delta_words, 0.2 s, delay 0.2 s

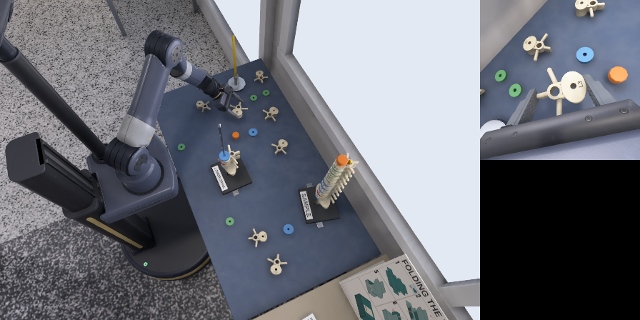R -46 1210 825, 65 74 -15, -23 0 -97, 78. Base. Camera 1287, -3 91 42, 100 3 0

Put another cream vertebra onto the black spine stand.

R left 7 up 94 near 48 cw 10 close 10 B500500500
